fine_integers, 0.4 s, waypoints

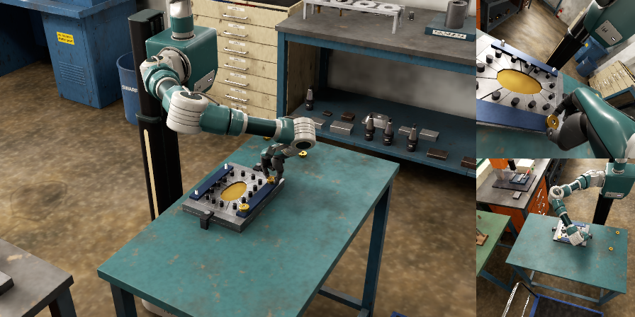R 466 -188 56, -1 0 -100, -92 38 1, 10, tips 14 29 124, 16 63 125, 6 44 71, -10 40 63, -21 40 56. Base. Camera 1050 -1426 993, -42 74 -53, 88 48 -3
46616,-18810,5632,17424,-26066,-53,958,1408,2899,12375,1572,6307,12538,640,4406,7094,-957,3985,6289,-2078,3960,5640,0,0,0

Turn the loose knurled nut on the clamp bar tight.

46530,-18990,5675,13456,-28362,-50,0,2030,6496,10775,2237,2821,10755,643,4414,6687,-954,3982,5891,-2084,3963,5351,-5,-1,0
